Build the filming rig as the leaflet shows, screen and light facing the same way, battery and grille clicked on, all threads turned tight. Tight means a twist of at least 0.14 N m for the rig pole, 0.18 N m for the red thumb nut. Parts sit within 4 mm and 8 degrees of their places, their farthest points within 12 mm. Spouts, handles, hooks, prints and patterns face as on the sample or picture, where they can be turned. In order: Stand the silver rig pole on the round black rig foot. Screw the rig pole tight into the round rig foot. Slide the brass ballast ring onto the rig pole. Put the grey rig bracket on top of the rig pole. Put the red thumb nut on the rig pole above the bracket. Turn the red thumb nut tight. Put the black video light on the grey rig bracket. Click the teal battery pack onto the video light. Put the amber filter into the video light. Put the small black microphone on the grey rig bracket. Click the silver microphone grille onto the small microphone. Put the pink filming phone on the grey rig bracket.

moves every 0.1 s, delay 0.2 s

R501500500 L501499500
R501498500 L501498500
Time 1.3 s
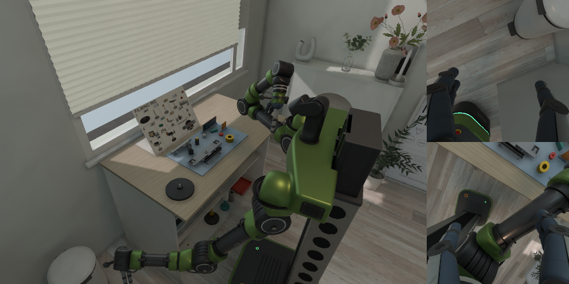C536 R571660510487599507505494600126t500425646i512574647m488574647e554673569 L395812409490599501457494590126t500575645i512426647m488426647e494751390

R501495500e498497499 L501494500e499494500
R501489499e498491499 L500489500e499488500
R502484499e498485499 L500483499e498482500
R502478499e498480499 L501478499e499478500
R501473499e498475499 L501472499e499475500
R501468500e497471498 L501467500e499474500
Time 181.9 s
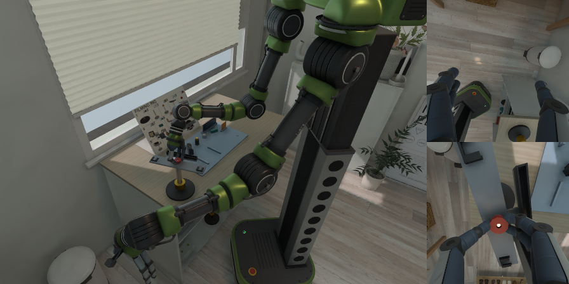C536 R460695479500600501546499589020t500481644i512517645m488519645e550647521 L439693354491600496416494555126t500575645i512426647m488426647e534632391

R501498503499514501500t500528486i500479491m500476489
R501498503500527501500t500520492i500486495m500483494
R501498503500536501500t500507498i500495499m500494499
R500498503500535501500t500499500i500501500m500501500
R500499502499525501500t500499500i500502500m500502500
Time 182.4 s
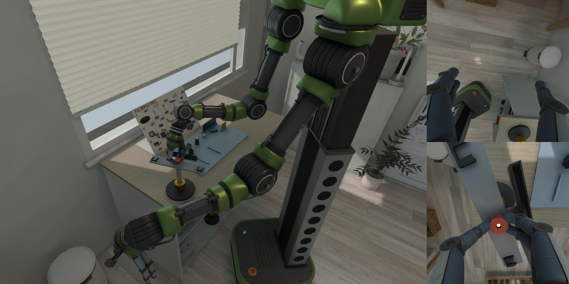C536 R460695479500600501558499582021t500480644i512517645m488519645e552648522 L439693354491600496416494555126t500575645i512426647m488426647e534632391

R501499502498510501500t500498500i500503500m500503500
R501499501498483500500t500497500i500505500m500503500
R502499500499458500500t500494500i500507500m500505500
R501499500499441500500t500494500
R501499500499435500500t500496501i500504501
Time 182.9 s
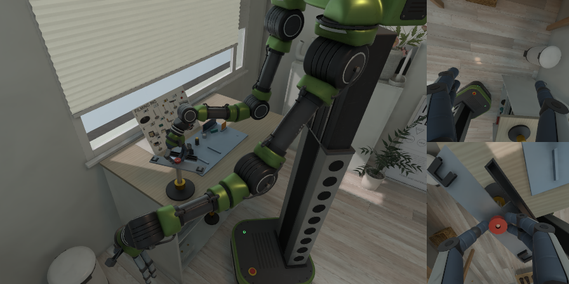C536 R460695479500600500572500569030t500476644i512521646m488523646e553648522 L439693354491599496416494555126t500575645i512426647m488426647e534632391

R500498500499433500500t500499501i500503501
R501498500499433500500t500503501i500497501m500497501
R501498501498433500500t500504500i500495500m500496500
R501498501498438500500t500505500i500495500m500496500
R501498501499457499500t500505500i500496500m500496500
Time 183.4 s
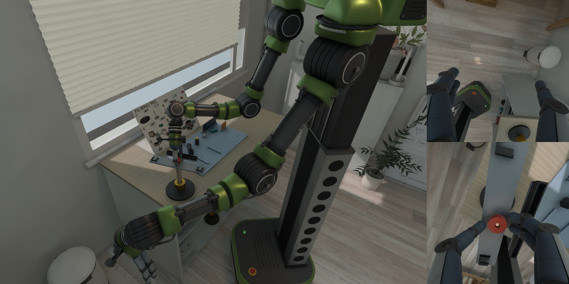C536 R460695479500600501492499600038t500472645i512526647m488526646e543645520 L439693354491599496416494555126t500575645i512426647m488426647e534632391

R502499501500478499500t500504499i500497499m500497499
Rt500514496i500489497m500489497
Rt500522491i500482494m500482494
R501499501t500516494i500487496m500488496
Rt500516493i500487495m500488496
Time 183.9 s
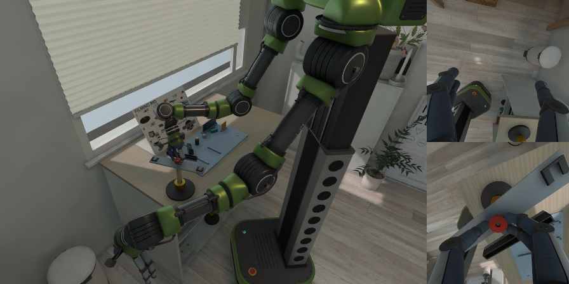C536 R461695479500600500438501578024t500479645i512519646m488520646e533641517 L439693354491600496416494555126t500575645i512426647m488426647e534632391

Rt500527486i500478491m500479492
Rt500532482i500474488m500474489
Rt500533481i500472487m500473488
hold
hold
